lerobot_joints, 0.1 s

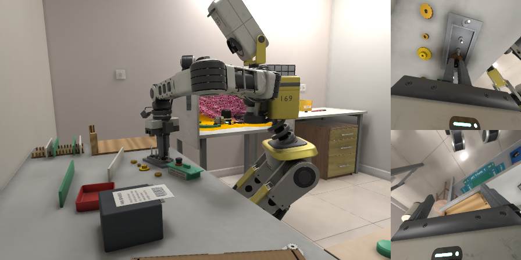R joints 100 52 -76 129 -71 103 -99, 310 -171 915, 0 0 -100, 0 100 0, 110. L joints 98 52 -103 115 -88 81 12, 395 198 786, 0 0 -100, -77 -63 0, 11. Torso joints 260. Base. Camera 284 1124 1022, 0 -99 -17, -100 1 -2
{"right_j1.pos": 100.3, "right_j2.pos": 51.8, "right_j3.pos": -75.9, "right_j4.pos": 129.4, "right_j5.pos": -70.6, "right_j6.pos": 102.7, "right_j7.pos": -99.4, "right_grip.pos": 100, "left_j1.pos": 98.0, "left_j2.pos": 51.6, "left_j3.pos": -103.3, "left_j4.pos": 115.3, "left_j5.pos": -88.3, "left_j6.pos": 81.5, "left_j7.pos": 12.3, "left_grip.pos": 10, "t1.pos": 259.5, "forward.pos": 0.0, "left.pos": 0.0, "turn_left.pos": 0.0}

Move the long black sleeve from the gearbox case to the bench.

{"right_j1.pos": 100.3, "right_j2.pos": 51.7, "right_j3.pos": -76.0, "right_j4.pos": 129.4, "right_j5.pos": -70.6, "right_j6.pos": 102.7, "right_j7.pos": -99.3, "right_grip.pos": 100, "left_j1.pos": 100.2, "left_j2.pos": 52.9, "left_j3.pos": -101.5, "left_j4.pos": 114.9, "left_j5.pos": -85.6, "left_j6.pos": 84.2, "left_j7.pos": 10.5, "left_grip.pos": 6, "t1.pos": 259.6, "forward.pos": 0.1, "left.pos": 0.0, "turn_left.pos": 0.0}
